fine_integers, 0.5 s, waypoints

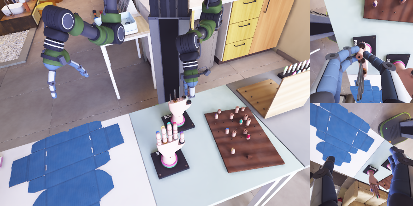R 564 -269 353, 0 0 -100, -94 35 0, 126, tips 0 -75 146, 12 74 147, -12 74 147. L 384 179 189, -11 -3 -99, 93 35 -11, 6, tips 0 11 145, 12 -13 146, -12 -11 147. Base. Camera 1031 237 792, -67 -24 -71, -24 97 -10
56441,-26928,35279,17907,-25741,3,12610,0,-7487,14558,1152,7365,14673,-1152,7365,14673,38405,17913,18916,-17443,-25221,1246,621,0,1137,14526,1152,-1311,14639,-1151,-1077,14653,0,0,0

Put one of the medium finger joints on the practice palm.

56446,-26917,35276,17907,-25740,-1,12610,0,-7483,14560,1151,7360,14675,-1151,7360,14675,38366,17989,17330,-17450,-25233,1242,0,0,473,14283,1151,-713,14441,-1151,-483,14444,0,-6,1
